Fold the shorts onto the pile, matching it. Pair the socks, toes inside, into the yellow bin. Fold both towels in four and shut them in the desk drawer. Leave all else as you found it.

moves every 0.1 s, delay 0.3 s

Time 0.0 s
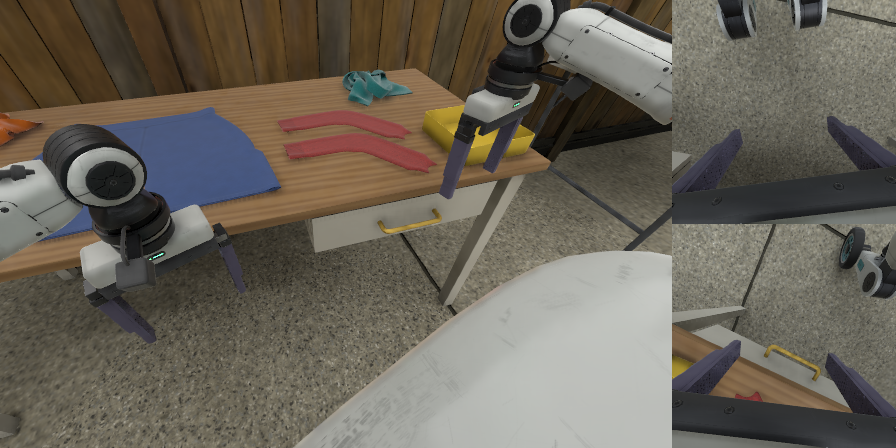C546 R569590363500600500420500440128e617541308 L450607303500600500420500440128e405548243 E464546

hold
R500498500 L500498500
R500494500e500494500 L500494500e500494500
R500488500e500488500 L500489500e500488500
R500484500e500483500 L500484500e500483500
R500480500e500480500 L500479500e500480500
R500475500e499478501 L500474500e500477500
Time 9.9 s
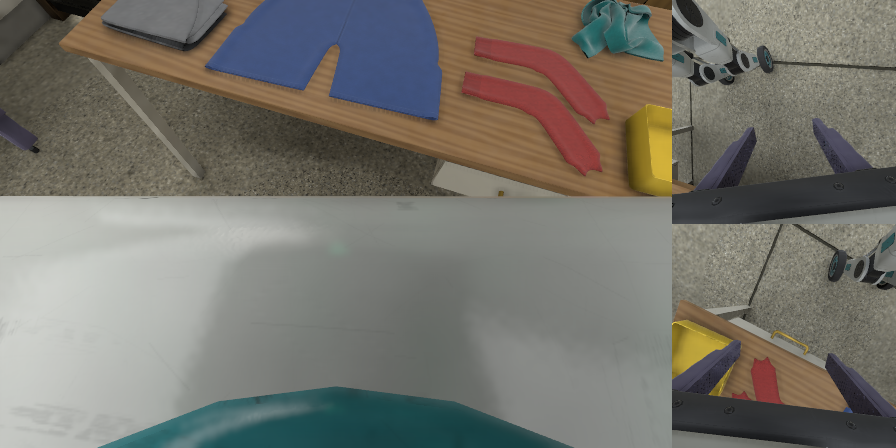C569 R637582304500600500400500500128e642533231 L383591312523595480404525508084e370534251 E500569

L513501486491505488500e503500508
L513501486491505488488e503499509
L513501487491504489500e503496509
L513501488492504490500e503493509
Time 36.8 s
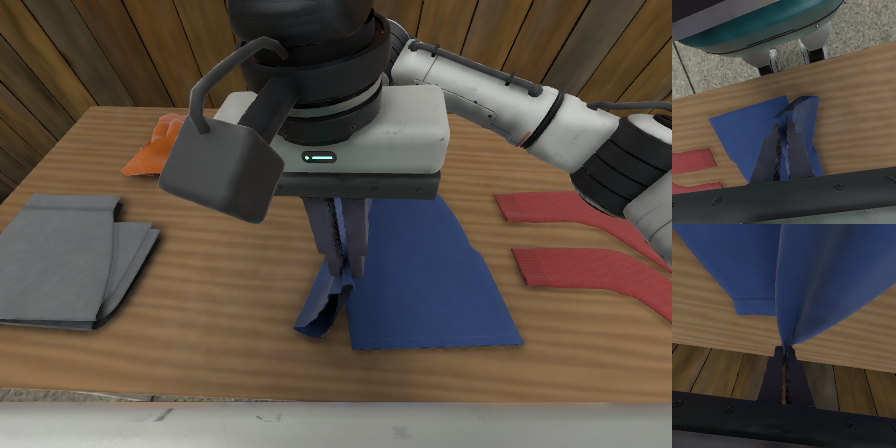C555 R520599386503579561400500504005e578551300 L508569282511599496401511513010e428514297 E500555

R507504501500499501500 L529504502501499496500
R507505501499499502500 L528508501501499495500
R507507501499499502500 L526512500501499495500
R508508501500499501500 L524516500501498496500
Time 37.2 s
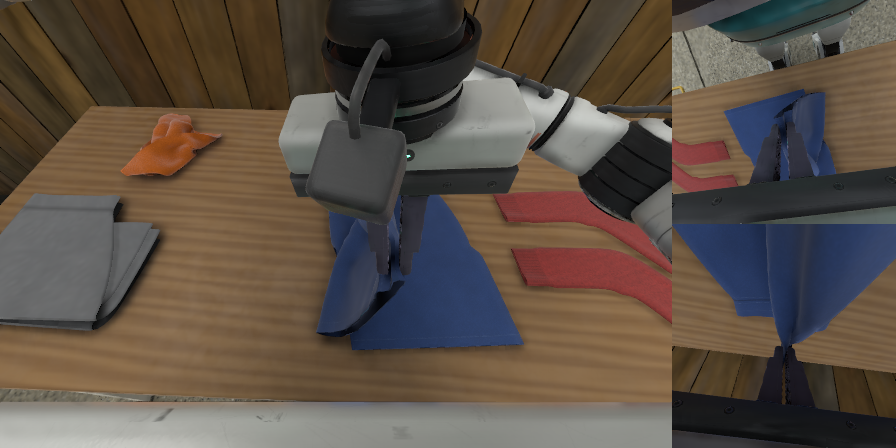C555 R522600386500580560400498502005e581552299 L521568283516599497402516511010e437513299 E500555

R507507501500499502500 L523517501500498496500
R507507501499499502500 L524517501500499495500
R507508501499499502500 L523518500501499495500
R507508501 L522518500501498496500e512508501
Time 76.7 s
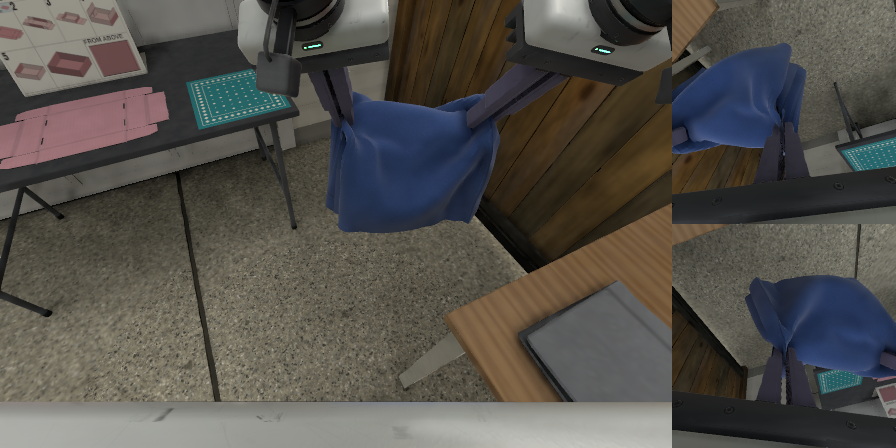C555 R553564337481588544402480498006e625537275 L507564338520588543402519507004e420509294 E500555

B500500419
B500500418
B500500418
L500499499 B500500419
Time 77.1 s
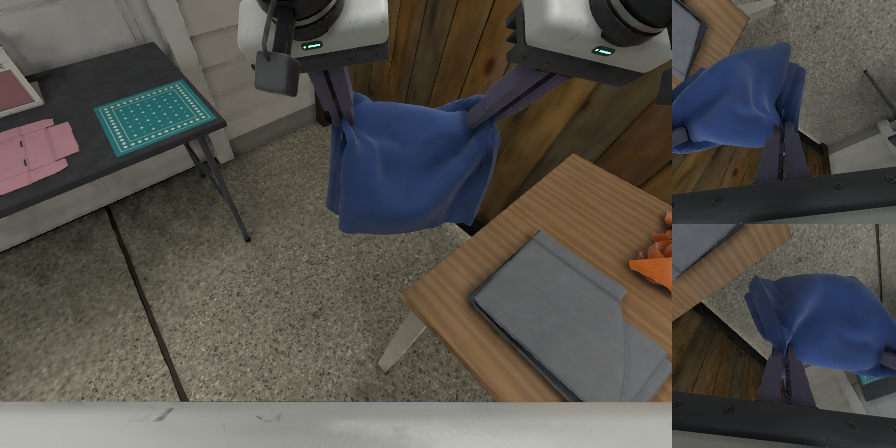C555 R553564336482588544402480498006e625537274 L507564338520588542402519507004e420510294 E500555

B500500420
B500500422
B500500424
B500500426
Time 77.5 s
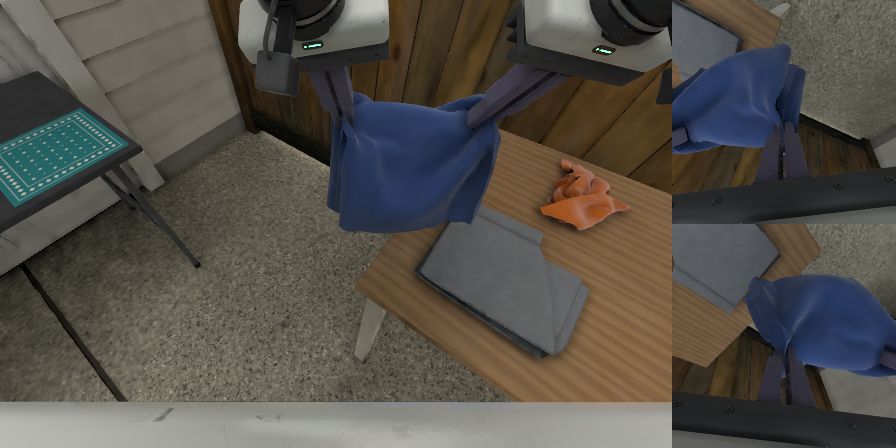C555 R553564336482588544402480498006e625537274 L507564338520588542402519507004e420510294 E500555

B500500429
B500500433
B500500438
R499500500 B500500443
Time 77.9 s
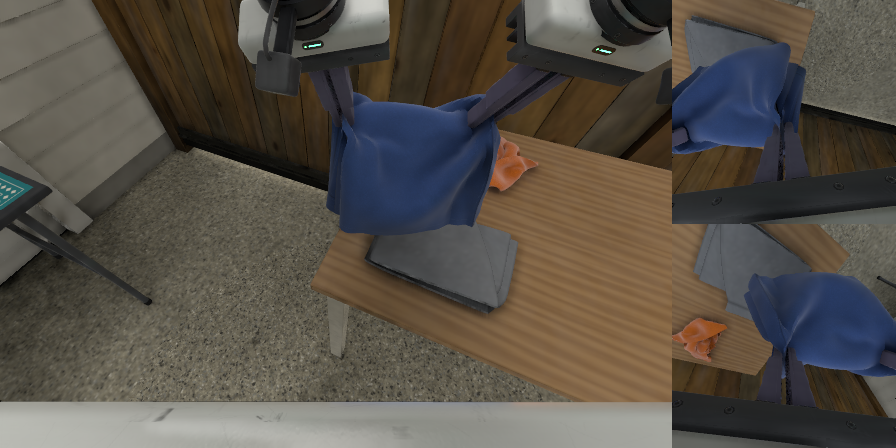C555 R553564336482588544402480498006e625537274 L507564338520588542402519507004e420510294 E500555

B500500448
B500500453
L499500500 B500500459
B500500465
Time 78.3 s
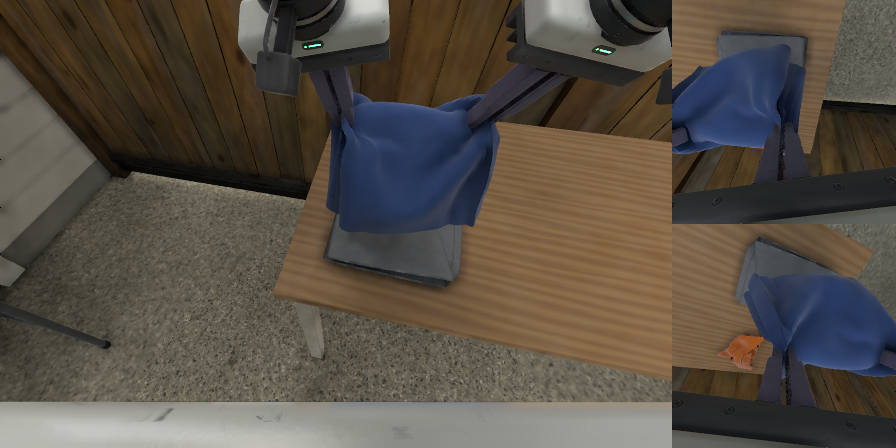C555 R553564337482588544402480498006e625537274 L507564338520588542402519507004e420510294 E500555

R499499500 B500500472
B500500479
L499499500 B500500486
R499500500 B500500492
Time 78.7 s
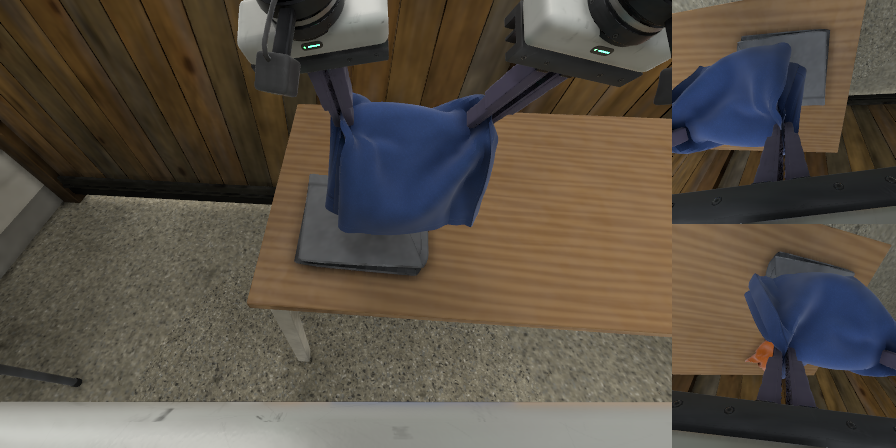C555 R553564337482588544402480498006e625537274 L507564338520588542402519507004e420510294 E500555

hold
hold
hold
hold
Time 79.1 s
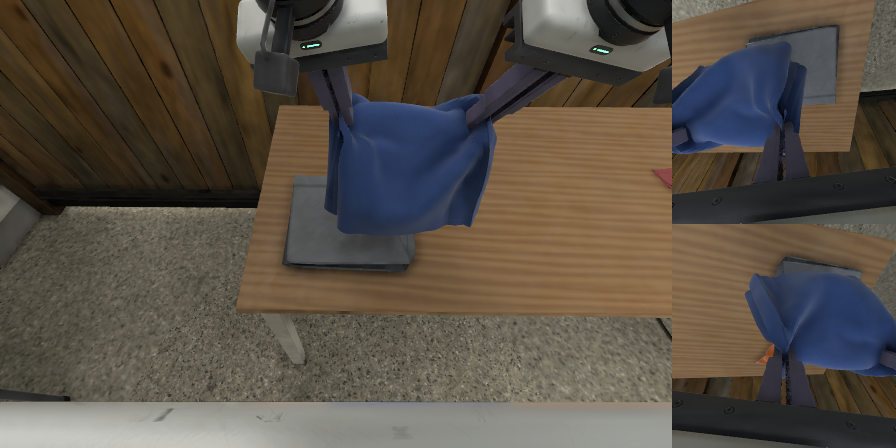C555 R553564337482588544402480498006e624537275 L507564338520588542402519507004e420510294 E500555

hold
hold
hold
hold
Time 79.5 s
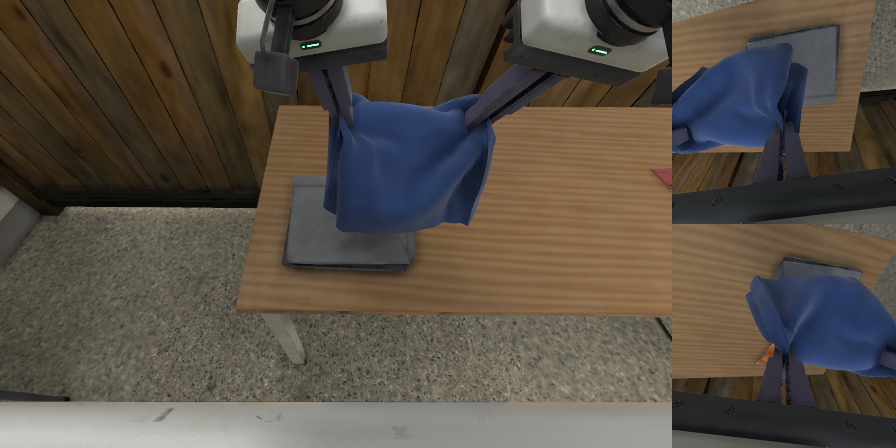C555 R553564337482588544402480498006e624537275 L507564338520588542402519507004e420510294 E500555

hold
hold
hold
hold
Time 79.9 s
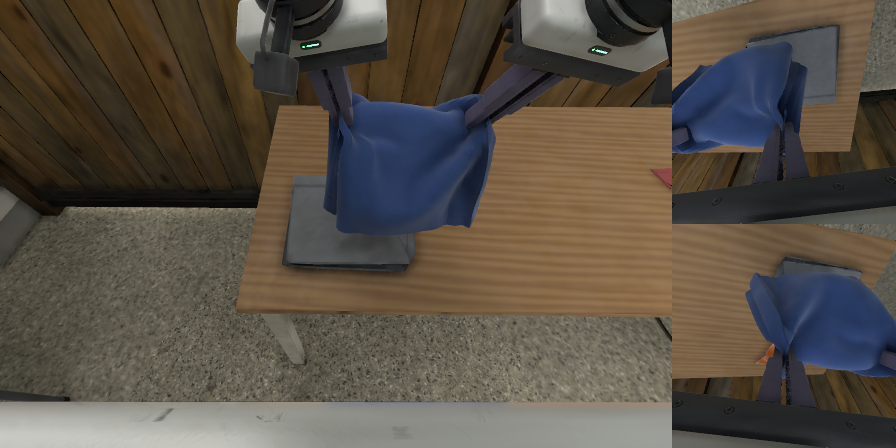C555 R553564337482588544402480498006e624537275 L507564338520588542402519507004e420510294 E500555

hold
hold
hold
hold
hold
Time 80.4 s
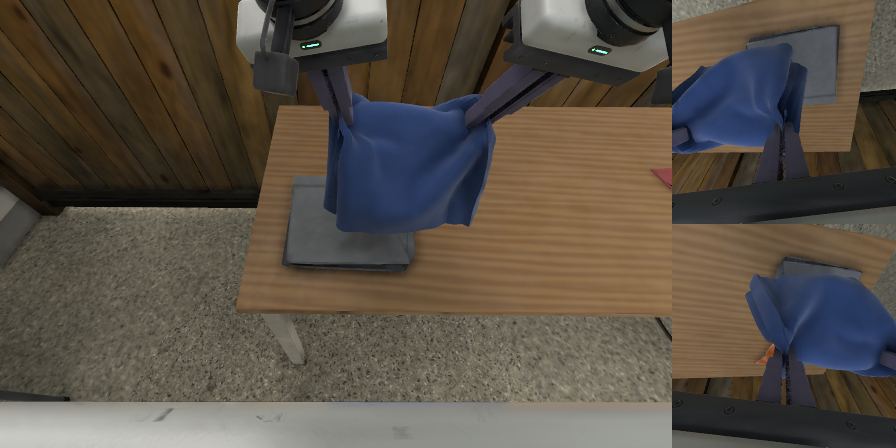C555 R553564337482588544402480498006e624537275 L507564338520588542402519507004e420510294 E500555

hold
R497499505501500500500 L497499505501500500500
R495497511502500500500 L495497511502500500500
R492496517502499500500 L492496517503500500500
R490496522503499499500 L490496521503500500500
R490496525504499499500 L489496523504500500500
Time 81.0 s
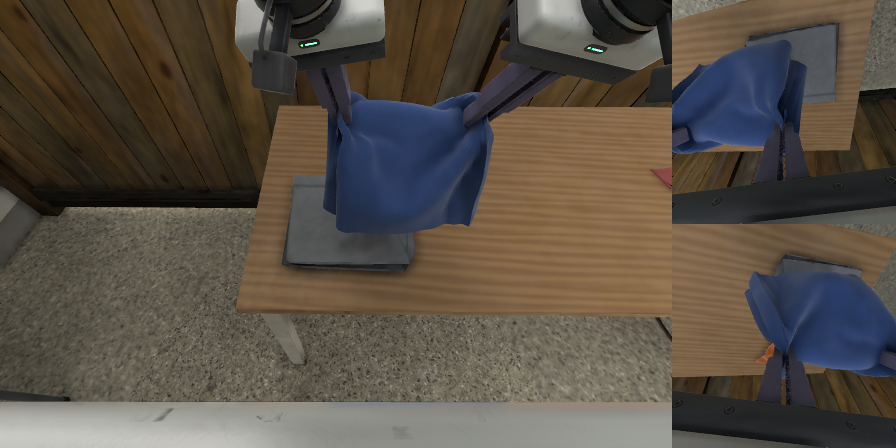C555 R552563338482588544402480498006e624537276 L506563339520588543402519508004e420510294 E500555

R490496525504499500500 L489496524504500500500
R490496524504499500500 L490497523504501500500
R490496525505499499500 L490497524505500500500
R491497525505499499500 L490497524505500501500e498500499
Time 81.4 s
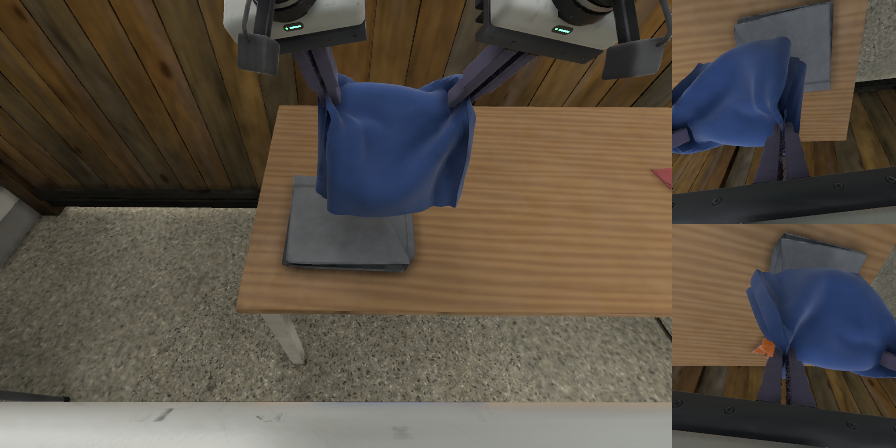C555 R548562348481586548402481495006e619537281 L502562349520586547402518508004e418511293 E500555

R491498525504499500500 L490497524504500501500e498500499
R492498525504499500500 L491497524504500500500e498502500
R492498525505498500500 L491499525504500500500
R492499525505498500500 L492499525505500500500
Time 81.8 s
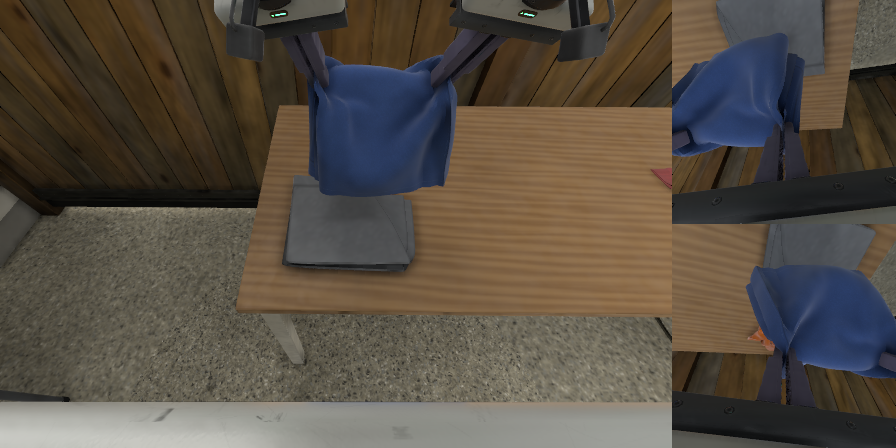C555 R543561359481583552402483492006e613537286 L497560359520583552402517510004e416512293 E500555

R493499525504499499500 L493499525505500500500
R492499525504500499500 L493499525504500500500
R493499526505500500500 L493499525504501500500
R494501526505500500500 L493501525505501500500
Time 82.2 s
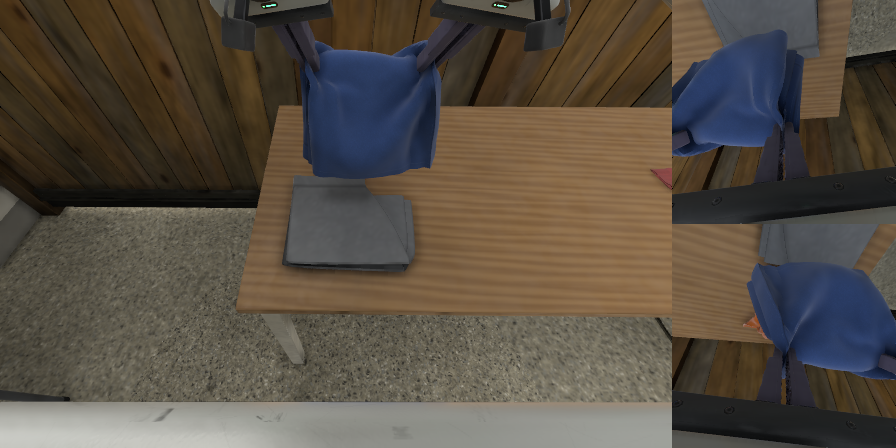C555 R540560371480580557402483489006e608537290 L494560371520580557402516511004e416514294 E500555

R494503525505500500500e491499505 L494503525505500500500
R494505525505500500500e491501505 L494505525505500500500e505504503
R495506525505500500500 L495506524505500500500
R495508524505500500500 L495507524504500500500
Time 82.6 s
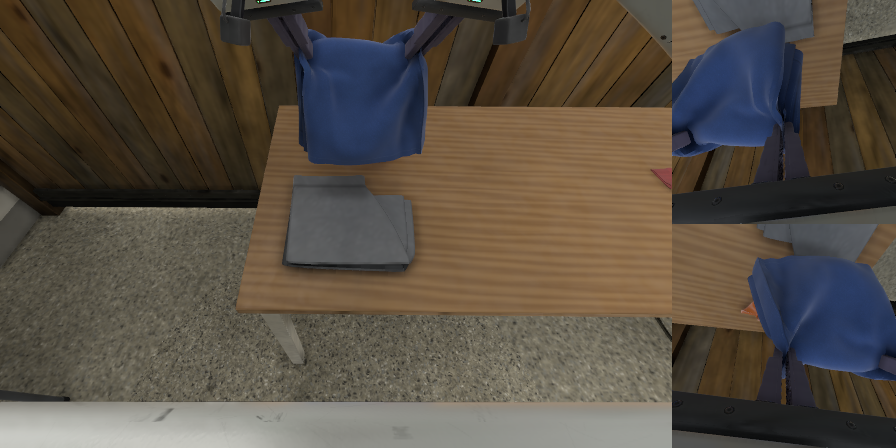C555 R536561382480576561402485487006e602538293 L490561382520576562402515513004e417517295 E500555

R496509523504500500500 L495509524504500500500
R496509523504500500500 L496510523505500500500
R496509522504500500500 L496510522504500500500
R498508518504500500500 L496508518503500500500
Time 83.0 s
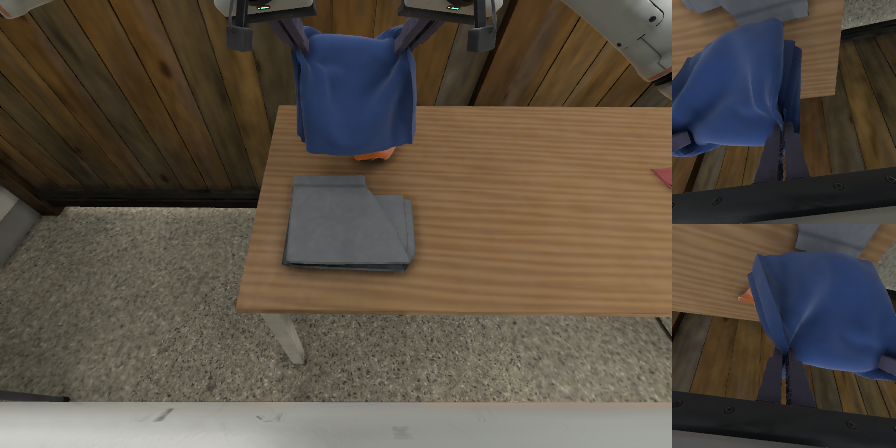C555 R534564393480572566402486486006e596539296 L488564393520572566402515513004e420520297 E500555

R498506513 L498505513503500500500
R499502506502501500500 L499502506
hold
hold
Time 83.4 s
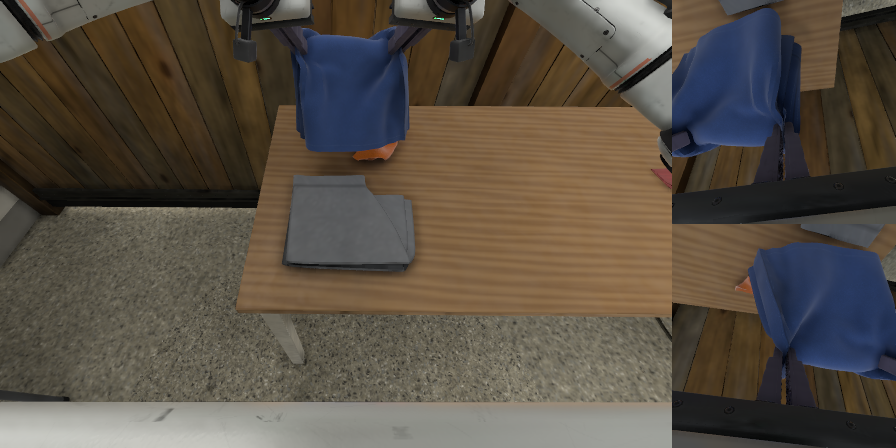C555 R533568402480569569402486485006e591541298 L486568402520569570402514514004e423525298 E500555

hold
R500500500
hold
hold
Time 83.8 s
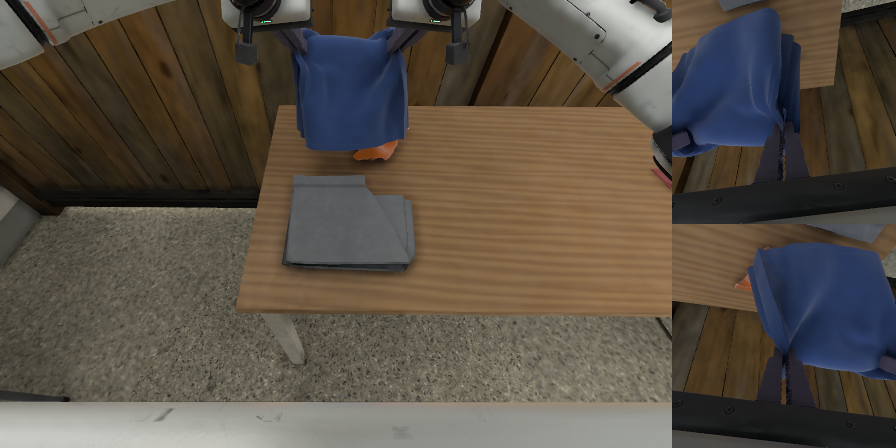C555 R532568403480568570402487486006e590542298 L486569403520568570402514514004e424525299 E500555

hold
hold
hold
hold
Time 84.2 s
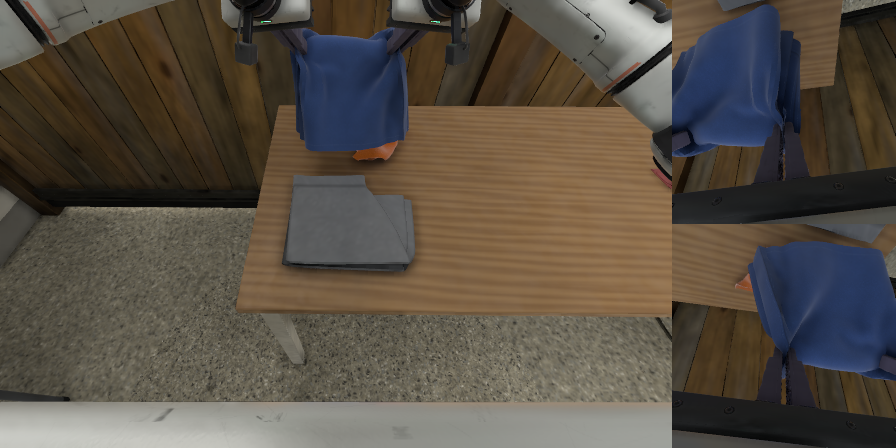C555 R532569403480568570402486486006e590542298 L486569403520568570402514514004e424525299 E500555

hold
hold
hold
hold
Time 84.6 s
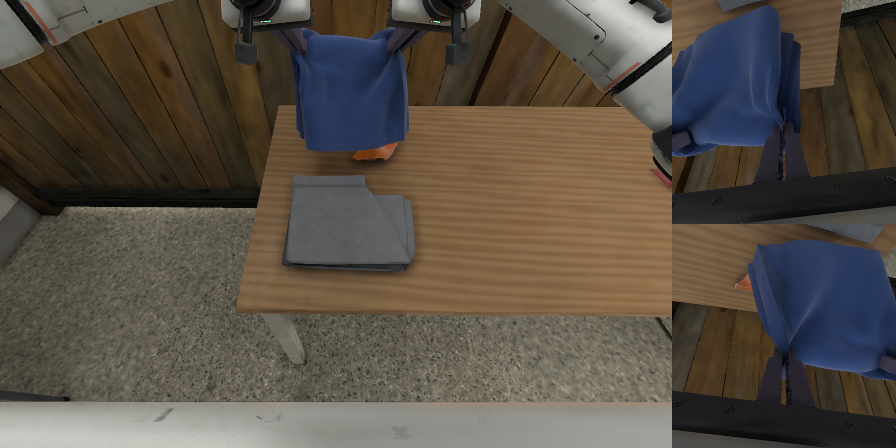C555 R532569403480568570402486486006e590542298 L486569403520568570402514514004e424525299 E500555

hold
hold
hold
hold
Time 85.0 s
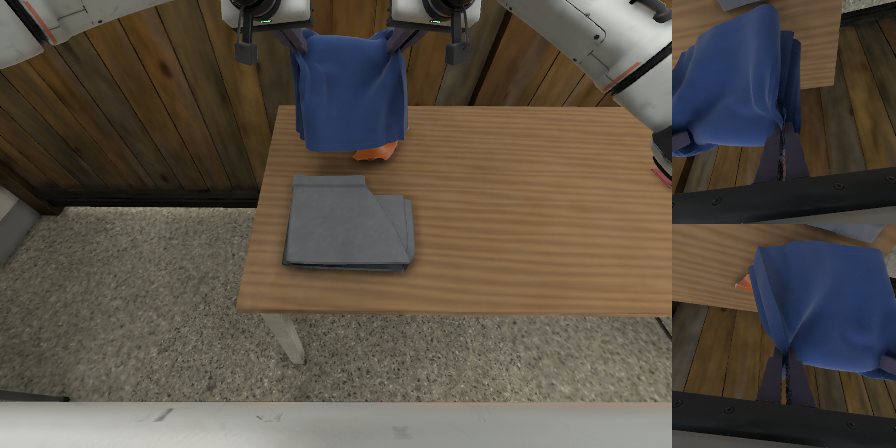C555 R532569403480568570402486486006e590542298 L486569403520568570402514514004e424525299 E500555

hold
hold
hold
hold
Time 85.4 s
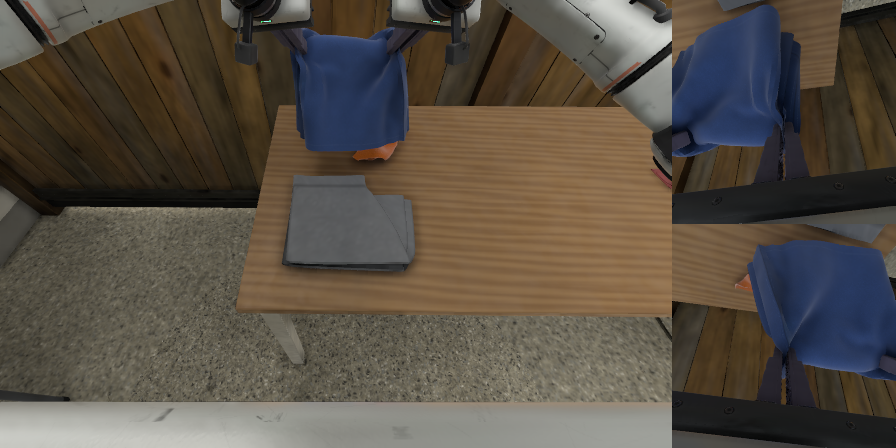C555 R532569403480568570402486486006e590542298 L486569403520568570402514514004e424525299 E500555

hold
hold
hold
hold
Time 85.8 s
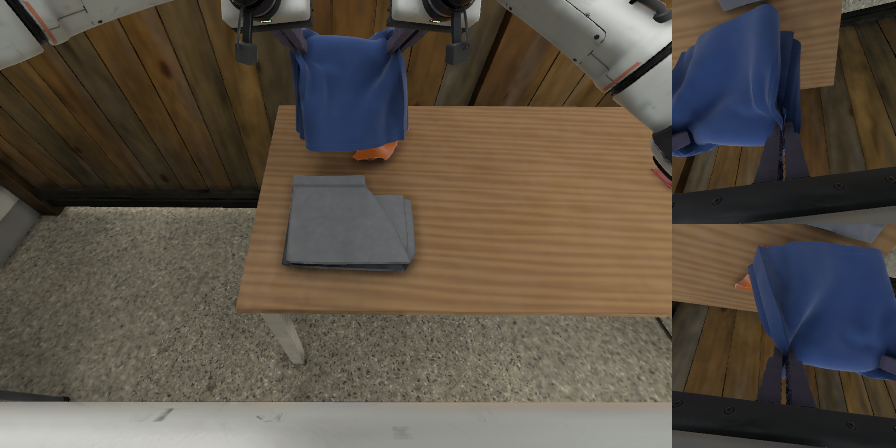C555 R532569403480568570402486486006e590542298 L486569403520568570402514514004e424525299 E500555

hold
hold
hold
hold
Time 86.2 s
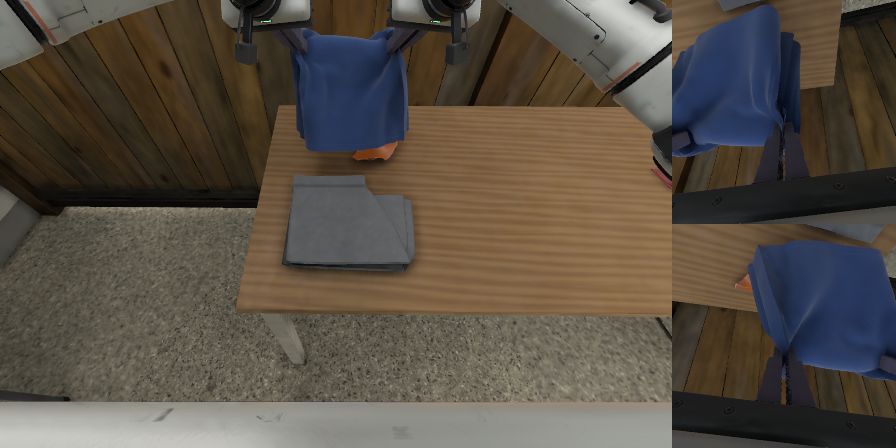C555 R532569403480568570402486486006e590542298 L486569403520568570402514514004e424525299 E500555

hold
R500504499 L500504499
R500509498 L500509498
R500515497 L500515497
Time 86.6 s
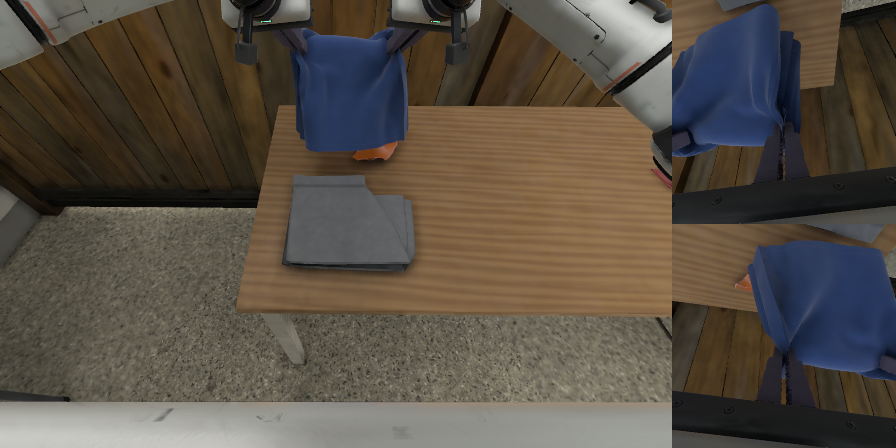C555 R532569403480568570402486486006e590542298 L486569403520568570402514514004e424525299 E500555

R500519495500499501500 L500519495e496505500
R500521493 L500520493e494505499
R500520492 L500520492e494506499
R500520491 L500520491
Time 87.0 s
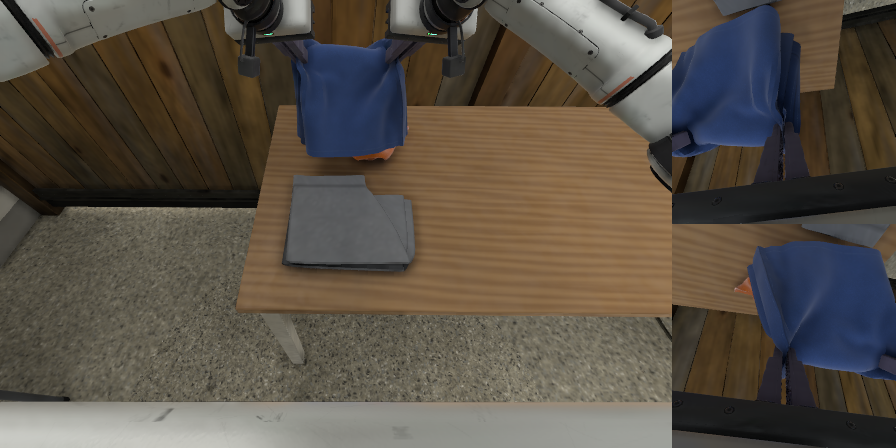C555 R532572403480568570402486486006e591544298 L486572402520568570402514514004e423527299 E500555

R500519490 L500519490
R501518489 L500518489
R500517488e509507494 L500517487
R500517486e510506494 L500516486
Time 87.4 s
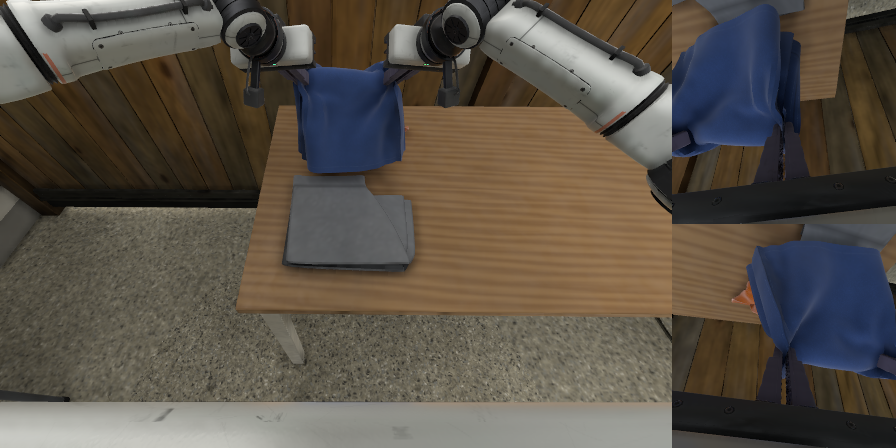C555 R532583399479568570402485485006e594549295 L486583398520568571402514514004e420530298 E500555

R500515485 L500515485
R500514483 L500514483
R500512482 L500512482
R500511481 L500511481
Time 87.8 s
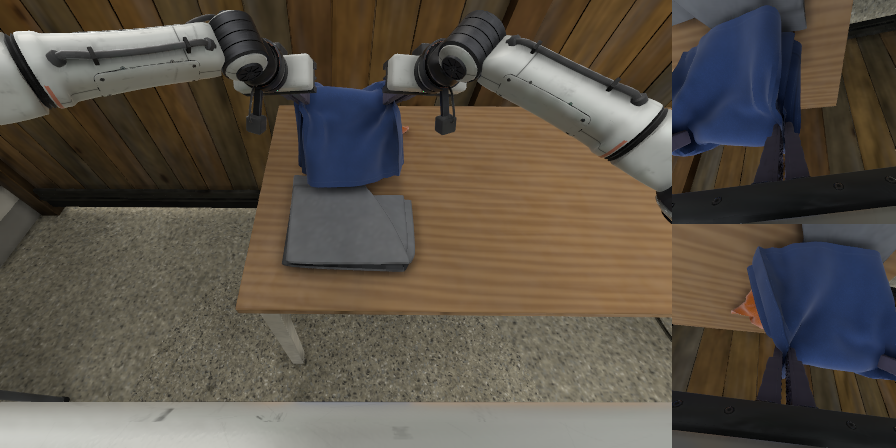C555 R532591393479568570402486485006e598553293 L486591393520568571402514514004e417533297 E500555

R500510481 L500510481e491500496
R500509480 L500509480
R500508480 L500508480
R500508480 L500509479
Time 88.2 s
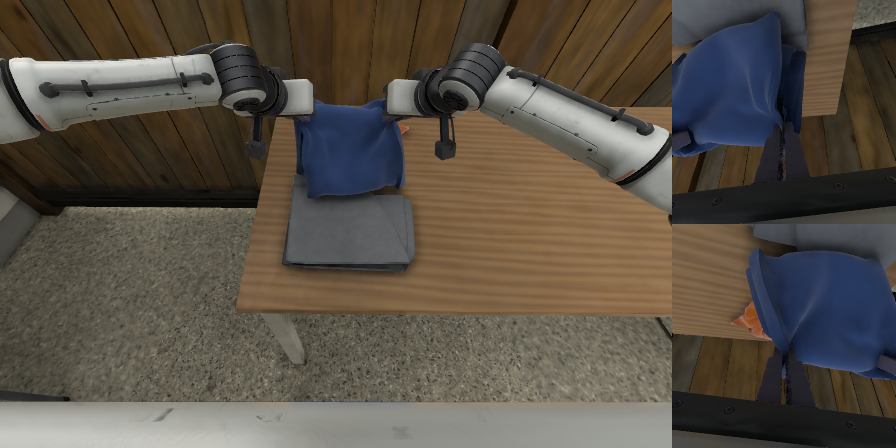C555 R532596385479568570402486485006e603557289 L486596385520568571402514514004e413536295 E500555

R500508480 L500508480
R500509480 L500508480
R500510480 L500509480
R500510480 L500510481499500500500
